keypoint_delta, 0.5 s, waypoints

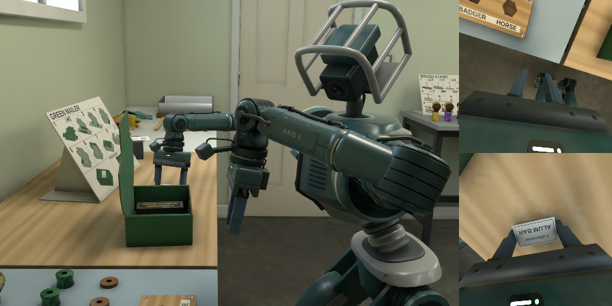R -182 465 1431, -8 98 -18, -93 0 37, 75. L 14 339 841, -17 98 -2, -10 0 99, 34. Base. Camera 481, 0 23 97, 100 -2 0

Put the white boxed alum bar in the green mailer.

R501459493495500499505500500 B500500500
